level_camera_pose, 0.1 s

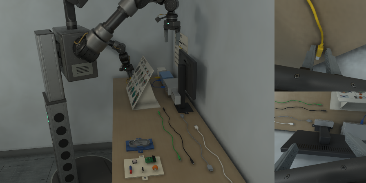R 190 301 1548, 0 100 0, -42 0 91, 110. L -91 738 2243, 23 95 21, -67 0 74, 23. Base. Camera 755, -2 37 93, 100 4 0
R548575637500600500458500591110 L477684811523595521433500574023 B500500500

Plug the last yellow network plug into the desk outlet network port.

R547575637 L477685811523595521433500574023
